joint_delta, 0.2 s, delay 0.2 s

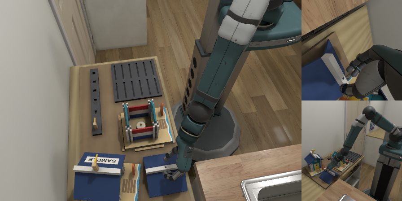R joints 44 52 105 -20 -52, 478 -434 966, -13 -54 -83, 99 -8 -10, 29, tips 15 25 124, 22 69 125, 4 69 126. Torso joints 807. Base. Camera 716 -543 1741, -54 11 -83, 19 98 1

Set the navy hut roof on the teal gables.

R500528488485500501t500500500 B500500500
